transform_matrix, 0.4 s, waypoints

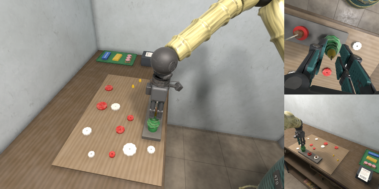R 638 -71 145, 0 1 -100, -28 96 0, 30. Camera 519 374 607, 30 -71 -64, -90 -43 5
matrix: -0.961 -0.277 0.003 0.638 -0.277 0.961 0.006 -0.071 -0.005 0.005 -1.000 0.145; gripper: 0.030

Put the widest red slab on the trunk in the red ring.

matrix: -0.961 -0.277 0.004 0.638 -0.277 0.961 0.005 -0.071 -0.005 0.003 -1.000 0.185
